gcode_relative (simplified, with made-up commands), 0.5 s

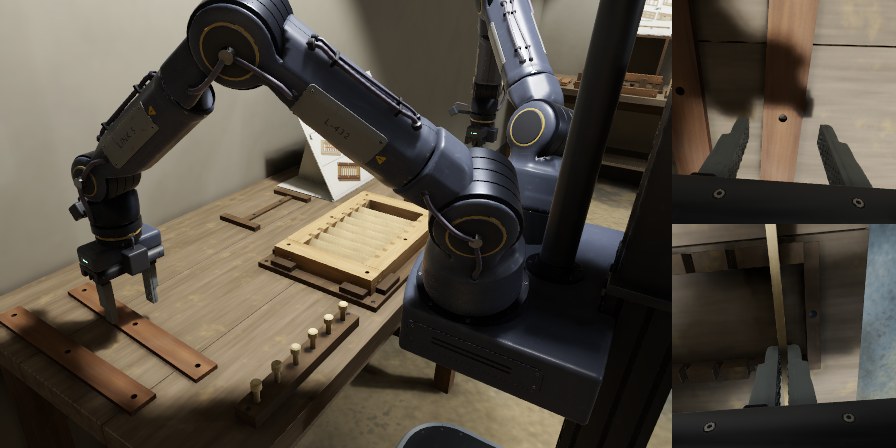R 294 -584 871, 0 -1 -100, 0 -100 1, 6. L 520 402 867, 0 0 -100, -6 -100 0, 60. Base. Camera -97 773 1338, 48 -76 -44, -84 -55 2

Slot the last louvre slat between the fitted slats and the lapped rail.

T1 G91 G1 X3.6 Y52.6 Z46.7 A5.8 B0.1 C0.0 S0.0
